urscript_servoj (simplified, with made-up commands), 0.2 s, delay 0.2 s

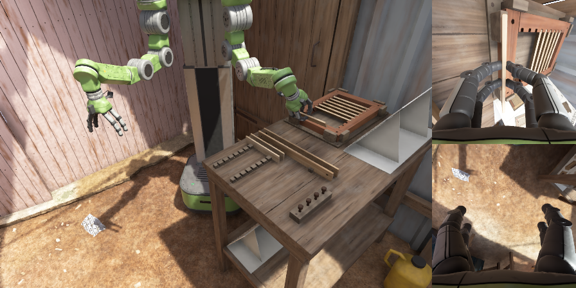R joints 15 5 72 39 113 156 17, 542 -321 140, 0 0 -100, 15 99 0, 126, tips 18 -74 147, 18 74 147, -18 74 147, -18 -74 147. L joints 29 -20 81 46 83 146 33, 340 506 107, -40 43 -81, -58 57 59, 0, tips 18 7 145, 18 -9 146, -18 -8 146, -18 8 145. Torso joints 696. Base. Camera 1407 313 722, -79 -16 -59, -15 99 -7
right: servoj([0.2618, 0.0853, 1.2624, 0.6740, 1.9682, 2.7261, 0.2881])
right: rq_move(0)
right: set_thumb([0.018, -0.074, 0.147])
right: set_index([0.018, 0.074, 0.147])
right: set_middle([-0.018, 0.074, 0.147])
right: set_ring([-0.018, -0.074, 0.147])
left: servoj([0.5105, -0.3409, 1.4111, 0.8066, 1.4524, 2.5555, 0.5833])
left: rq_move(255)
left: set_thumb([0.018, 0.007, 0.145])
left: set_index([0.018, -0.009, 0.146])
left: set_middle([-0.018, -0.008, 0.146])
left: set_ring([-0.018, 0.008, 0.145])
set_torso([0.696])
set_base([0.000, 0.000, 0.0000])

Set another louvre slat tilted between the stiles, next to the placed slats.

right: servoj([0.2610, 0.0860, 1.2615, 0.6741, 1.9677, 2.7254, 0.2889])
left: servoj([0.7000, -0.3253, 1.2437, 0.9320, 1.5392, 2.2450, 0.6386])
left: set_thumb([0.018, -0.020, 0.128])
left: set_index([0.018, 0.030, 0.119])
left: set_middle([-0.018, 0.031, 0.118])
left: set_ring([-0.018, -0.028, 0.120])
set_base([0.000, 0.000, 0.0003])
